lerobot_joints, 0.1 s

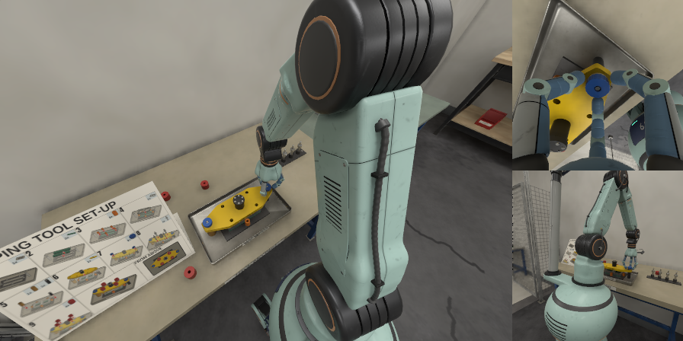R joints 16 15 127 4 31 156, 350 -105 102, 1 0 -100, -100 -9 -1, 39, tips 0 -28 147, 24 14 146, -24 14 147. Torso joints 287. Base. Camera 35 166 694, 53 -37 -77, -57 -82 0
{"j1.pos": 16.1, "j2.pos": 14.6, "j3.pos": 127.1, "j4.pos": 3.7, "j5.pos": 31.0, "j6.pos": 155.7, "grip.pos": 28, "thumb_x.pos": 0.0, "thumb_y.pos": -27.7, "thumb_z.pos": 146.8, "index_x.pos": 24.3, "index_y.pos": 13.7, "index_z.pos": 146.3, "middle_x.pos": -23.6, "middle_y.pos": 13.8, "middle_z.pos": 146.6, "t1.pos": 287.1, "forward.pos": 0.0, "left.pos": 0.0, "turn_left.pos": 0.0}

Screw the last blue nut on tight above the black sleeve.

{"j1.pos": 16.2, "j2.pos": 14.6, "j3.pos": 127.1, "j4.pos": 4.0, "j5.pos": 31.2, "j6.pos": 128.4, "grip.pos": 28, "thumb_x.pos": 0.0, "thumb_y.pos": -28.0, "thumb_z.pos": 146.8, "index_x.pos": 24.4, "index_y.pos": 13.8, "index_z.pos": 146.3, "middle_x.pos": -23.4, "middle_y.pos": 14.1, "middle_z.pos": 146.7, "t1.pos": 287.1, "forward.pos": 0.0, "left.pos": 0.2, "turn_left.pos": 0.0}
